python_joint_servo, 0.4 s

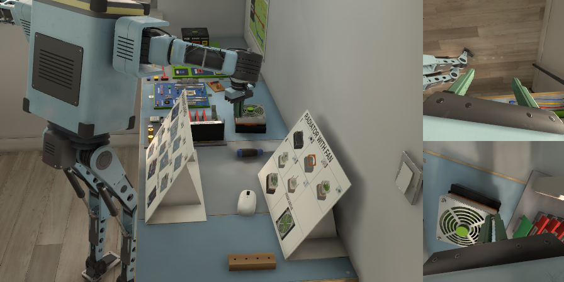R joints 93 69 -103 108 -104 67 -29, 405 -390 76, 2 -1 -100, -94 33 -2, 8. L joints 119 104 -95 142 -86 98 -28, 239 420 262, 0 1 -100, 91 41 1, 82. Torso joints 482. Base. Camera -1086 -1296 1021, 70 49 -53, 58 -81 2
right.servo_j([1.631, 1.211, -1.806, 1.883, -1.812, 1.175, -0.504])
right.gripper.move(0.008)
left.servo_j([2.071, 1.814, -1.652, 2.478, -1.509, 1.704, -0.482])
left.gripper.move(0.082)
torso.move(0.482)
base.move(0.000, 0.000, 0.000)

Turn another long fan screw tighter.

right.servo_j([1.548, 1.209, -1.739, 1.858, -1.827, 1.171, 0.300])
right.gripper.move(0.000)
left.servo_j([2.077, 1.805, -1.644, 2.478, -1.501, 1.710, -0.474])
torso.move(0.481)
